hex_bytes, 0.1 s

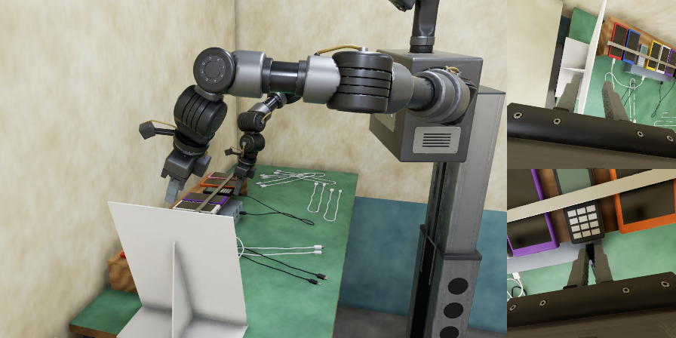R -65 618 1523, -29 95 8, 28 0 96, 11. L -164 329 814, -34 87 35, 27 -27 92, 35. Base. Camera 732, 0 33 94, 100 0 0

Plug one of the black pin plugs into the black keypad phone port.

80E800804800800800FFF800800800800800800AF2800800800
